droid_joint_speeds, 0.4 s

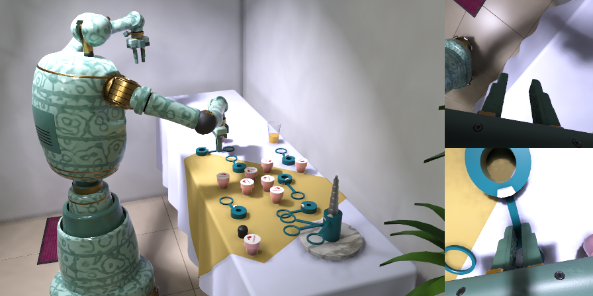R joints 67 40 -70 84 -146 102 37, 539 -258 12, 0 0 -100, 47 88 0, 9. L joints 117 45 -97 62 142 -125 146, 595 383 306, 0 -1 -100, 100 -9 0, 30. Torso joints 271. Base. Camera -813 -1647 928, 64 64 -43, 70 -71 -2

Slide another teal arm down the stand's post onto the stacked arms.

[0.12, 0.17, 0.05, 0.23, 0.02, 0.23, 0.18, 1.00, 0.00, 0.00, 0.00, 0.01, 0.00, 0.00, 0.00, 0.73, 0.000, 0.000, 0.000, 0.000]
